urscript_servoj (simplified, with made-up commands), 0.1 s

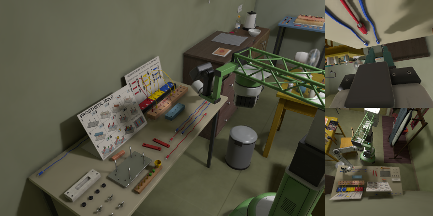R joints 56 104 -131 126 49 -91 -26, 784 -236 59, 22 -72 -65, 96 28 1, 26. Torso joints 361. Base. Camera -275 1103 1086, 63 -53 -57, -65 -76 -1
servoj([0.9740, 1.8190, -2.2942, 2.2011, 0.8609, -1.5917, -0.4458])
rq_move(183)
set_torso([0.361])
set_base([0.000, 0.000, 0.0000])

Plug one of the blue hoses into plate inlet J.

servoj([0.9769, 1.8068, -2.3037, 2.2028, 0.8340, -1.6143, -0.4474])
set_torso([0.360])
set_base([0.000, 0.000, -0.0003])
